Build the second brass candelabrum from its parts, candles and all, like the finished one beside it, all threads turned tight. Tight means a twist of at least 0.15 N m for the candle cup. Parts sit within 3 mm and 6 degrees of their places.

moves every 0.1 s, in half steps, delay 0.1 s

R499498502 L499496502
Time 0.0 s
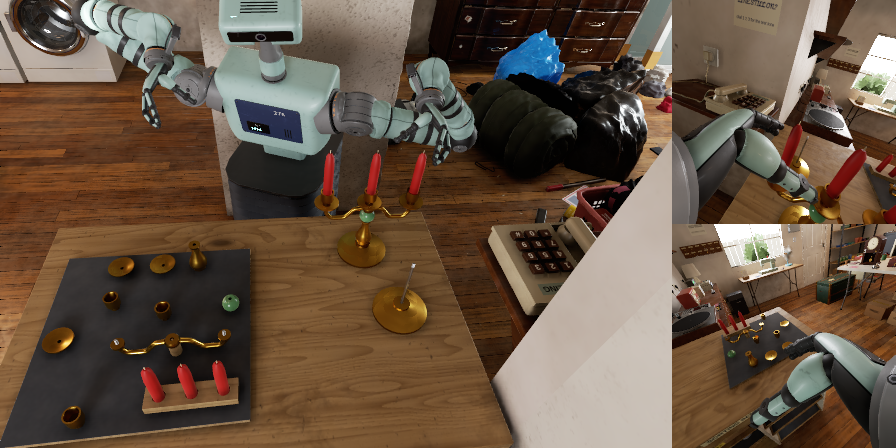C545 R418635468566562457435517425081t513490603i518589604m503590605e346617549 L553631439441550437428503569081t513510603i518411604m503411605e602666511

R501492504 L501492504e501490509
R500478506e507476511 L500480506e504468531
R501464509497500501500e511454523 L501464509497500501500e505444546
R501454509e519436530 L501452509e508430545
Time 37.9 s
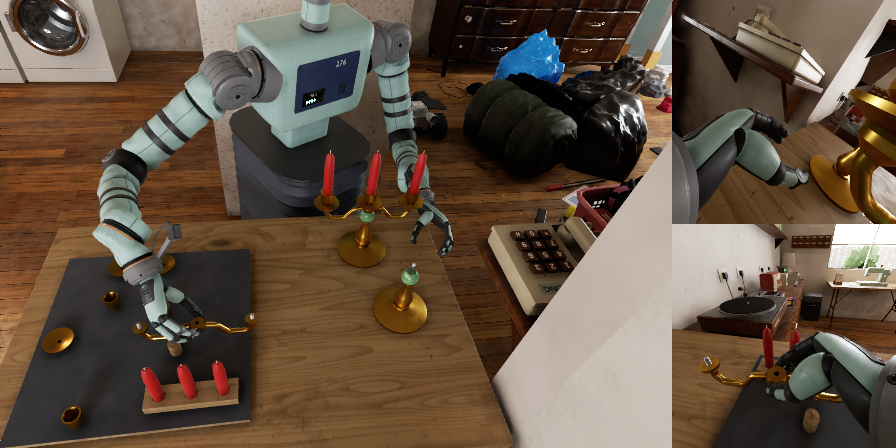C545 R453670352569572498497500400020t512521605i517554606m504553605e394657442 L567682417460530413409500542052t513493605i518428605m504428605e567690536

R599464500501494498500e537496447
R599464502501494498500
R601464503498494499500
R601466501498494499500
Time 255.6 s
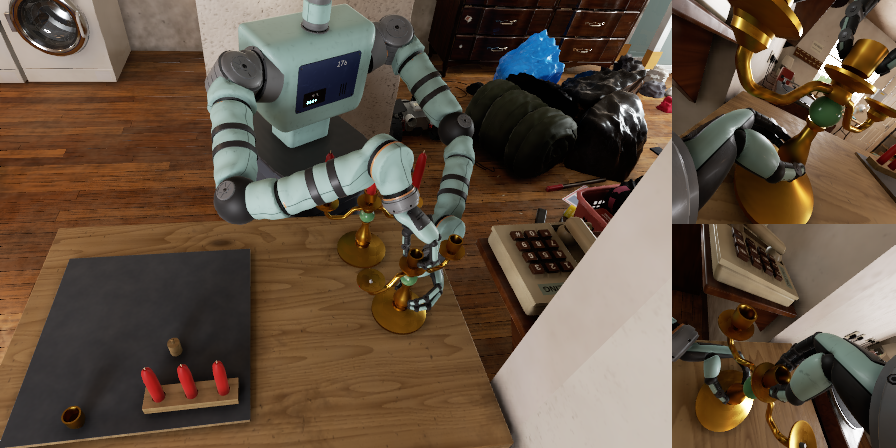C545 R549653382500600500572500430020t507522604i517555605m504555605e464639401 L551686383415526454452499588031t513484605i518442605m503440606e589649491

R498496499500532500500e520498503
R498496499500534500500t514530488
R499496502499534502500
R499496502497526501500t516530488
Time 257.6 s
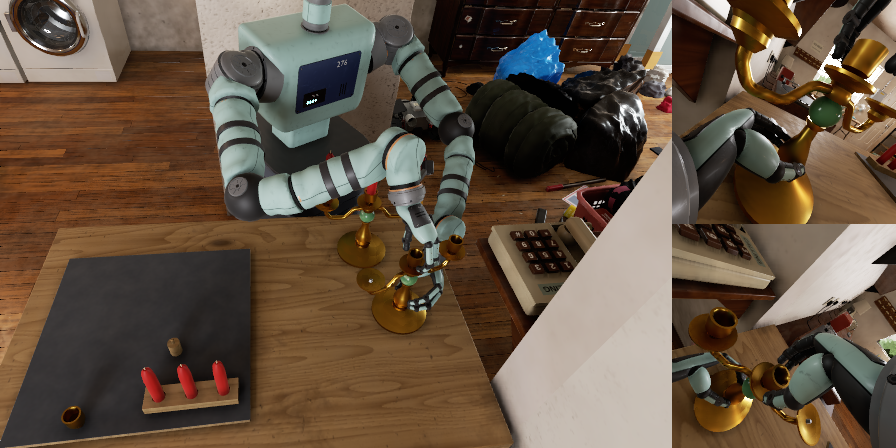C545 R549652382500600500545500411042t511511604i518566605m503565605e469636401 L551685383415526454452499588031t513484605i518441605m503440606e589649491

hold
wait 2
R499472502
R494448500500502500500
R462454487500506500500
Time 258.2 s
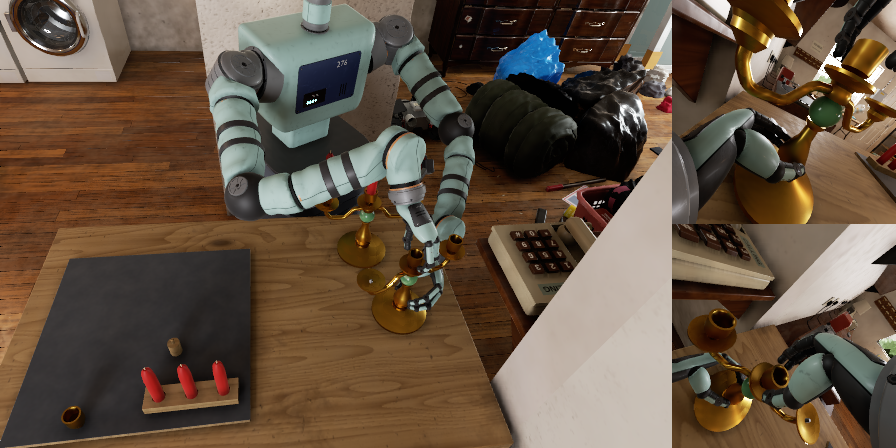C545 R549650382500600500545500411041t512513604i518566605m503566605e469635401 L551686383415526454452499588031t513484605i518441605m503440606e589649491

R429470472500512500500
R409488463500516500500
R403498461500518500500
R403504461502518501500e423506501
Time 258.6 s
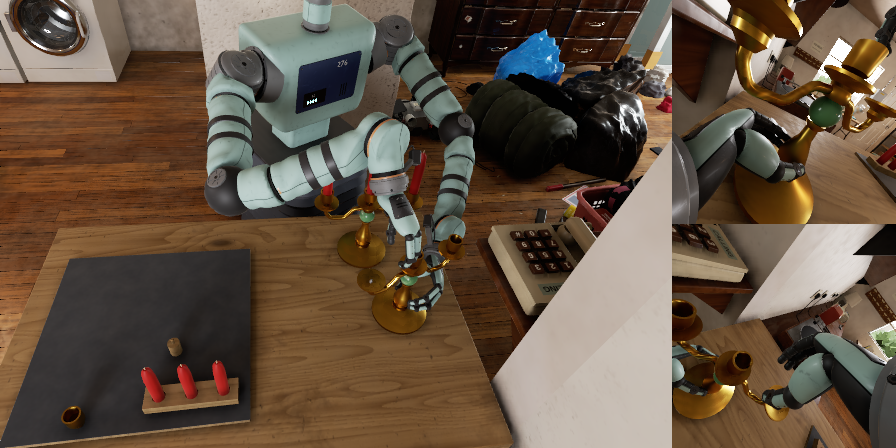C545 R536644376500600500538499408041t512513604i518566605m503566605e459631398 L551685383415526454452499588031t513484605i518441605m503440606e589649491

R404504459502516501500e424508506
R404504459499516502500e425502508
R405506461499518502500e426498513
R405504461499518502500e429498516
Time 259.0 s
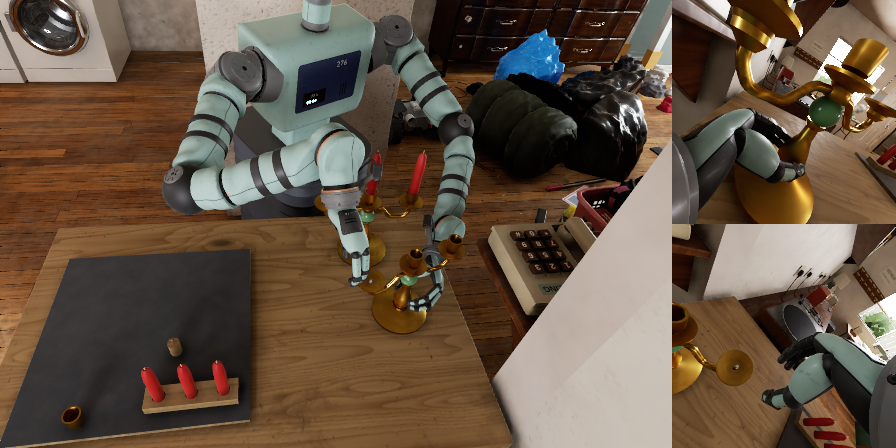C545 R515645367501600500526500403041t512513604i518566605m503566605e440631399 L551686383415526454452499588031t513484605i518441605m503440606e589649491

R405504461499516502500e432498519
R405508461499516502500e435498522
R405508461500518500500e439496524
R405510461500518500500e443494525
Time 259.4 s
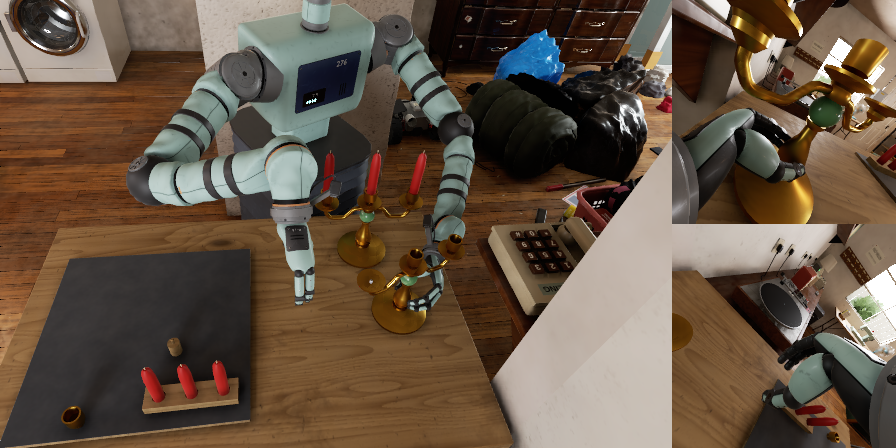C545 R494647358500600500514500401041t512513604i518566605m503566605e424631403 L551685383415526454452499588031t513484605i518442605m503440606e589649491

R405512461499516502500e449500527
R407512462499516502500
R407514462499518502500
R407516462499518502500
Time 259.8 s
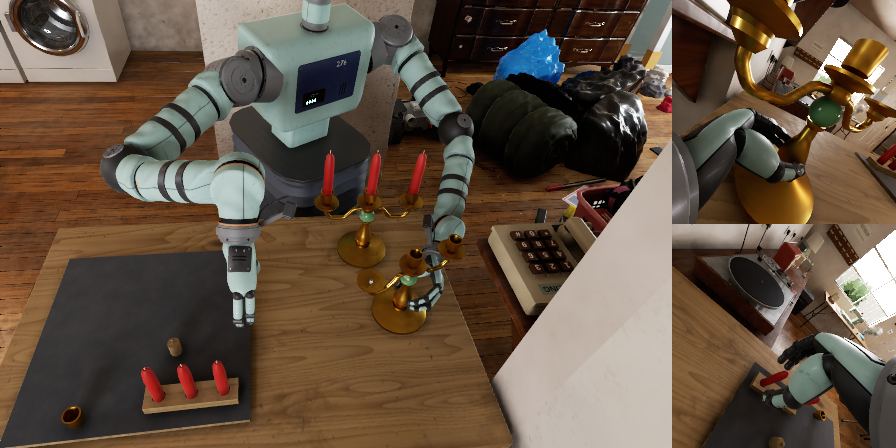C545 R473650348501600500501500400041t512513604i518566605m503566605e412630409 L551685383415526454452499588031t513484605i518441605m503440606e589649491

R407516462499516502500
R407518462500516500500
R407520464500518500500e482512517
R407522464499516502500
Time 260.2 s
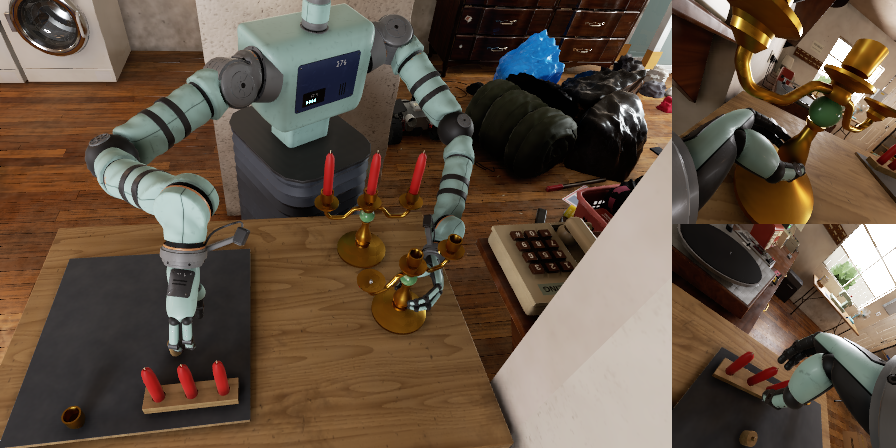C545 R452655339501600501488501401041t512513604i518566605m503566605e404629415 L551685383415526454452499588031t513484605i518441605m503440606e589649491

R409524463499516502500
R409522463497518501500
R409522463497518501500
R409522463499516502500
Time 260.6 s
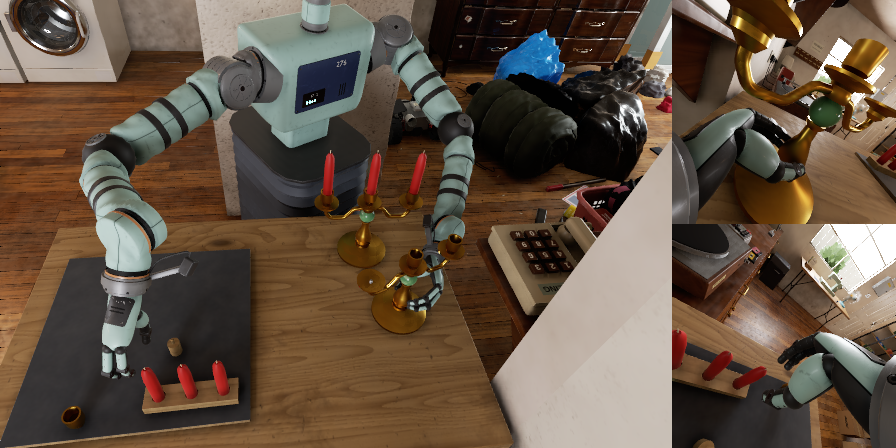C545 R431660330501600501475501403041t512513604i518566605m503566605e401631417 L551686383415526454452499588031t513484605i518442605m503440606e589649491

R409524463499516502500
R415530465499516502500
R426538470499514502500
R453540482497508501500
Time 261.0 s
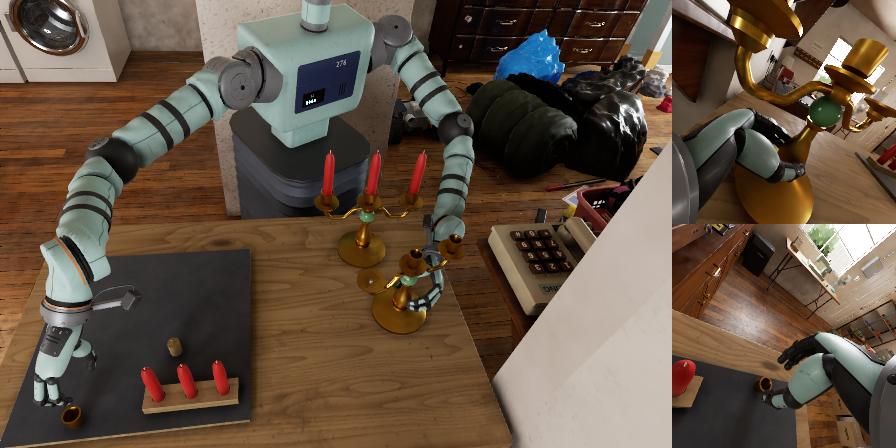C545 R411667322501600501464501407041t512513604i518566605m503566605e404632416 L551685383415526454452499588031t513484605i518441605m503440606e589649491

R482538492497504501500
R498522499
R503506503
R503498503
